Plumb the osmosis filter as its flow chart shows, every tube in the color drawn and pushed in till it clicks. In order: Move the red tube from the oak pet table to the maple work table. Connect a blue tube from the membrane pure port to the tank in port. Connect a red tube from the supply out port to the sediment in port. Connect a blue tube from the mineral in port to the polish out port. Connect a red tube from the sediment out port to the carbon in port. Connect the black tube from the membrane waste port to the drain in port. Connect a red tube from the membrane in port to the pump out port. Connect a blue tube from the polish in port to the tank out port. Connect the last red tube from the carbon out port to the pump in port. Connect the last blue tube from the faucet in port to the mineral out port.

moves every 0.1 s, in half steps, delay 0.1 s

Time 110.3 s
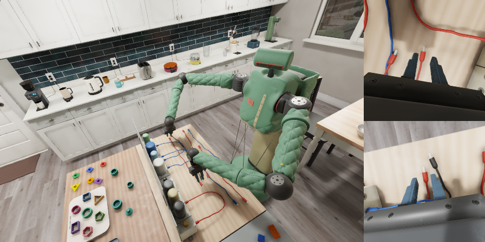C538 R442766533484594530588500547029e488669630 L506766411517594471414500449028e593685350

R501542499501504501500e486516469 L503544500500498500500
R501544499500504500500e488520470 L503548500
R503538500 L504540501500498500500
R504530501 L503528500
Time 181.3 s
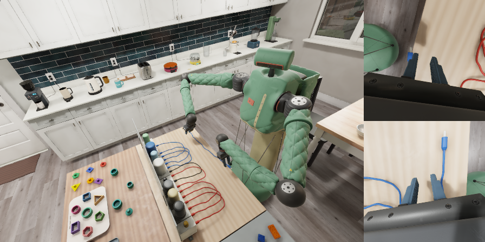C538 R487765543481594527586503551028e498675646 L561764442518594471417498444028e603690345

R515500599504524496500 L528502526503484497500e486500508
R513500582503520497500 L515500513e487494507
R507502560501516499500 L507498504e493494501
R505500531501508499500
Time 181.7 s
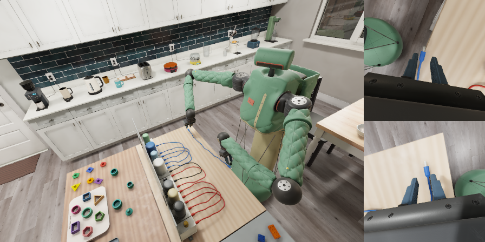C538 R489765558486594530592501540028e508673660 L564765444521594472420500439028e601689346

R503498511 L501498499500498500500
hold
L503498500
hold
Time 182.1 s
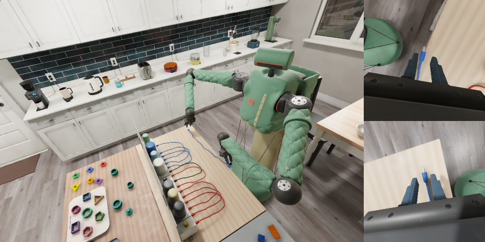C538 R489765559487594531592500539028e509673661 L564765444521594473421500439028e601689346

hold
hold
R503496497 L503502497
R504496496 L501502496
hold
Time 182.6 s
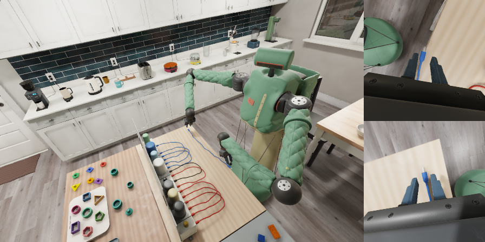C538 R489765559487594531592500539028e509673661 L564765444521594473421500439028e602689346

hold
hold
R501508501 L504510501500502500500
R501522501 L504522501500504500500
R500538500 L504540501501506501500
